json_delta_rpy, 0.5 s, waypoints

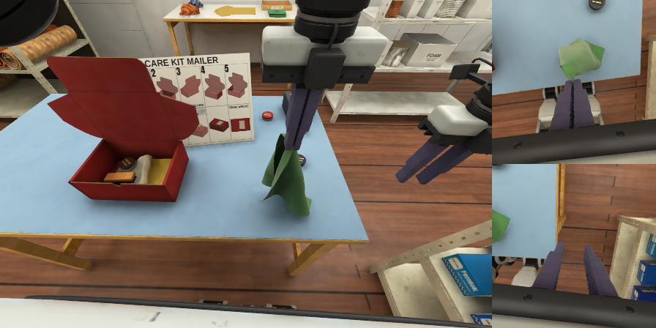R 402 -362 161, 0 0 -100, -5 -100 0, 35. L 389 -68 267, 0 0 -100, 3 -100 0, 3. Base. Head 3 50. Camera 146 4 492, 64 3 -77, 5 -100 0

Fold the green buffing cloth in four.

{"right": {"position": {"x": 0.0, "y": -0.1, "z": -0.3}}, "left": {"position": {"x": 0.8, "y": 0.9, "z": 4.6}, "rotation": {"roll": 0.2, "pitch": 0.1, "yaw": -0.1}, "grip": 0.00}, "head": {"pan": 0.1, "tilt": 0.0}}
